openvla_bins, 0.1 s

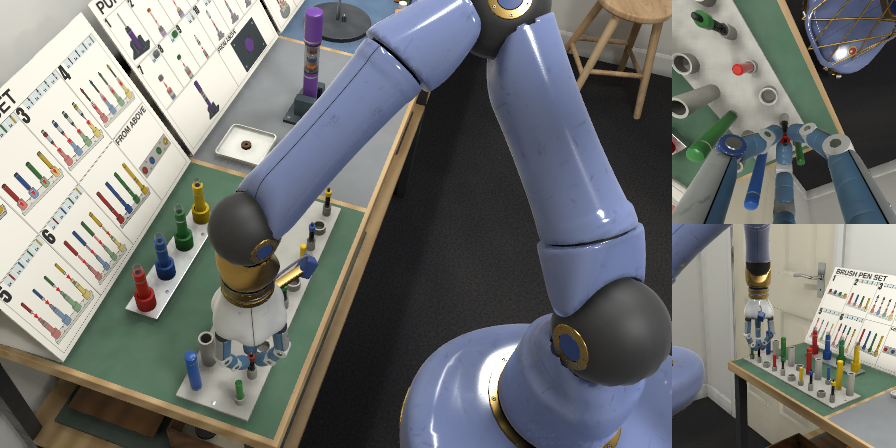R -110 169 822, -8 65 75, 21 75 -63, 7, tips 0 -10 148, 11 6 148, -11 6 148. Base. Camera 801, 7 -65 -75

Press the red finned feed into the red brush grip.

128 123 122 128 128 128 0 128 130 126 126 127 126 130 127 126 128 128 128
